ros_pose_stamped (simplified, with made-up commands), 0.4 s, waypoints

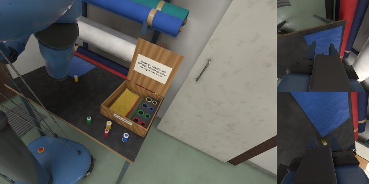R 500 120 150, 32 -20 -93, 79 -49 38, 46. L 606 289 150, 32 -19 -93, 79 -49 37, 46. Base. Camera -268 -496 753, 74 1 -67, 21 -95 22
right_pose: {position: {x: 0.4997, y: 0.1197, z: 0.1503}, orientation: {x: 0.858, y: 0.476, z: 0.092, w: 0.170}}
right_gripper: {position: 0.0463}
left_pose: {position: {x: 0.6057, y: 0.2887, z: 0.1497}, orientation: {x: 0.859, y: 0.475, z: 0.093, w: 0.165}}
left_gripper: {position: 0.0463}
base: {forward: 0.0000, left: 0.0000, turn_left: 0.000}

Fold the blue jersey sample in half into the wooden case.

right_pose: {position: {x: 0.5017, y: 0.1184, z: 0.1056}, orientation: {x: 0.858, y: 0.478, z: 0.091, w: 0.167}}
left_pose: {position: {x: 0.6067, y: 0.2878, z: 0.1051}, orientation: {x: 0.859, y: 0.477, z: 0.093, w: 0.162}}
base: {forward: 0.0001, left: 0.0000, turn_left: 0.000}
